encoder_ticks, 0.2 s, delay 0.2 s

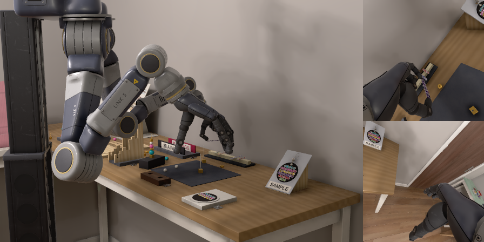R joints 95 24 -56 129 41 -103 -12, 348 -349 252, 0 0 -100, 100 0 0, 96, tips 15 -12 123, 21 106 124, 4 106 125, -13 107 122, -28 104 102. L joints 19 18 13 90 11 -73 -25, 504 377 110, 0 0 -100, -99 -12 0, 36, tips 15 -12 114, 15 -82 114, 6 -44 63, -10 -42 56, -22 -41 51. Torso joints 732. Base. Camera 182 -1493 528, 10 98 -18, 99 -11 -2
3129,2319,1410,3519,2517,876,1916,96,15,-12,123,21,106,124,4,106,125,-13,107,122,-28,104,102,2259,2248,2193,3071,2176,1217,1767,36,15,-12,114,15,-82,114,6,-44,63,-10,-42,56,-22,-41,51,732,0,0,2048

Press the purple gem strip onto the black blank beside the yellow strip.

3129,2319,1410,3518,2517,877,1916,96,15,-12,123,21,106,124,4,106,125,-13,107,122,-28,104,102,2190,2167,2135,3169,2237,1180,1719,21,15,-19,113,16,-76,113,6,-44,63,-10,-42,56,-21,-41,52,732,0,0,2048
